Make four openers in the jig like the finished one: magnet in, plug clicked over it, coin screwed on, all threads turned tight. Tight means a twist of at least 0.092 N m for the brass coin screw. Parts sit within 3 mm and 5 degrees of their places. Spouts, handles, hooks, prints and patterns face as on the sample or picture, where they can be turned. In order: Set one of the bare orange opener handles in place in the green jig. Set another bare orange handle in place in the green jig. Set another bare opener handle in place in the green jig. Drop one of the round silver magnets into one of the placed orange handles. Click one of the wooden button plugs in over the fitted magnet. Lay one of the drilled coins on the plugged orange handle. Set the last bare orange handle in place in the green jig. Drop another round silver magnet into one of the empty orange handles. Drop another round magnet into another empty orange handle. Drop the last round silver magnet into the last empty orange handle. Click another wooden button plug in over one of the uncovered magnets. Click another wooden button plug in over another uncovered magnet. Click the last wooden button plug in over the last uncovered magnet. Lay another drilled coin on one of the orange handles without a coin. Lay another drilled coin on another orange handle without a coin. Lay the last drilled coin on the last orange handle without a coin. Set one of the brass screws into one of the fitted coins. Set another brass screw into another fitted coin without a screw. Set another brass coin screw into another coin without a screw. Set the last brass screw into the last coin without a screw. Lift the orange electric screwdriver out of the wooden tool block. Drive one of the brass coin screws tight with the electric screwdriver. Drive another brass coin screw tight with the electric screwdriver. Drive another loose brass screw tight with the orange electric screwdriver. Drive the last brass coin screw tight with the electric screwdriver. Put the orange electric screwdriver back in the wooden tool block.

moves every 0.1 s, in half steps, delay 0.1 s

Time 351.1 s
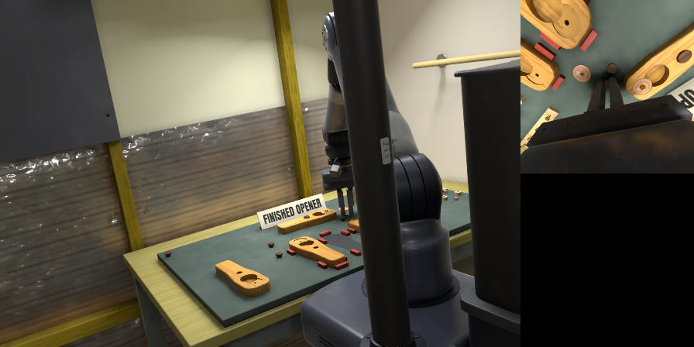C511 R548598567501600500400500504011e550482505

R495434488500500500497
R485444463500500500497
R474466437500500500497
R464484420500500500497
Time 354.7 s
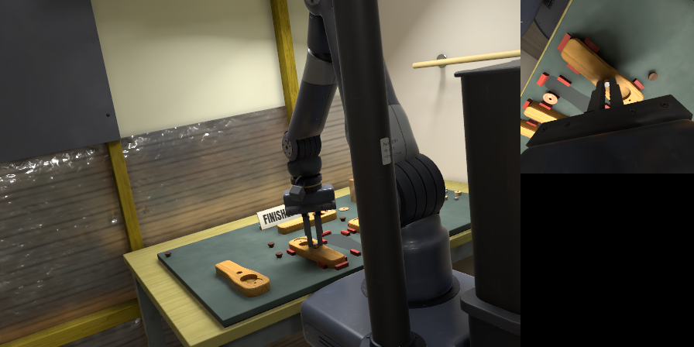C511 R519594508500600500400500504011e540463469

hold
hold
R500500500
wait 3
R501500498500500500510
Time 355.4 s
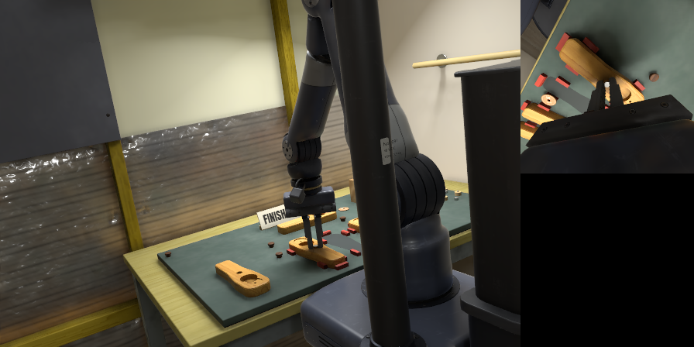C511 R519595508500600500400500504011e539464470

R501500498500500500508
hold
R502500501
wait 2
R491488504
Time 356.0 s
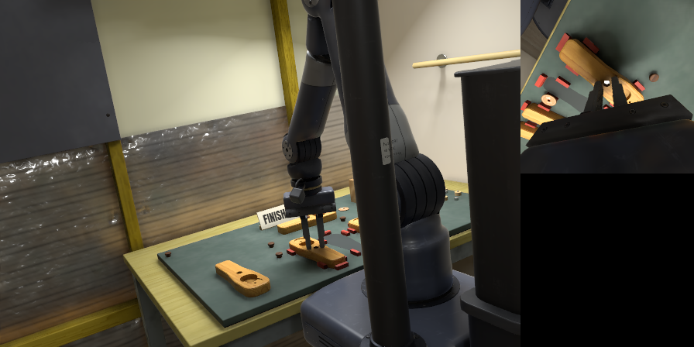C511 R519595508500600500400500504019e539464469

R477478508
R450482517
R422490528500500500511
R406498534
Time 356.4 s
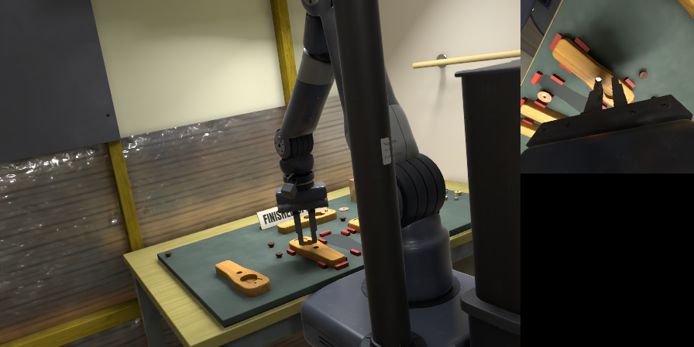C511 R513591510500600501400500504019e538464469

R399500535
R399500535
R399500537
R399500537
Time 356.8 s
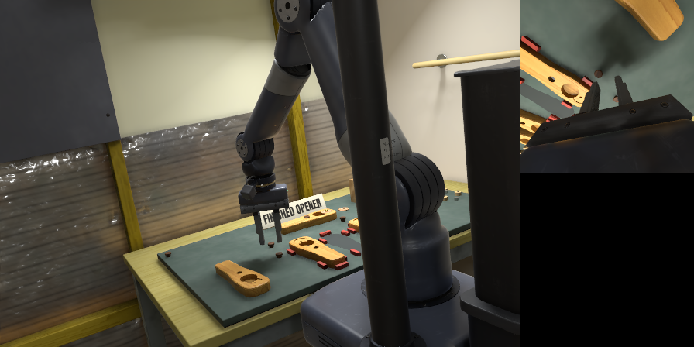C511 R491591518501600500400501504030e526469476

R399498537
R399498537
R399500537
R399500537
